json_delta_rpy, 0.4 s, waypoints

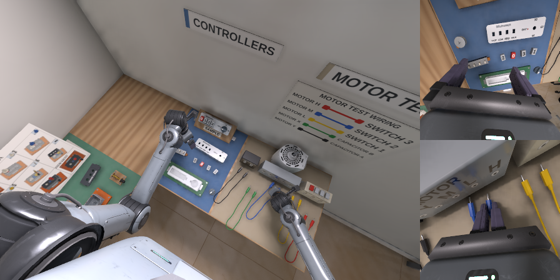R 439 -265 17, 40 -14 -91, -33 -95 0, 11. L 420 273 180, 3 -6 -100, -37 -93 5, 94. Base. Camera 209 26 959, 32 17 -93, 47 -88 0

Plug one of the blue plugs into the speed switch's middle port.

{"right": {"position": {"x": -1.8, "y": -5.8, "z": 22.0}, "rotation": {"roll": 0.0, "pitch": 0.0, "yaw": 1.0}, "grip": 0.00}, "left": {"position": {"x": 0.0, "y": 0.4, "z": 0.2}}, "base": {"forward": 0.0, "left": -0.1, "turn_left": 0.0}}
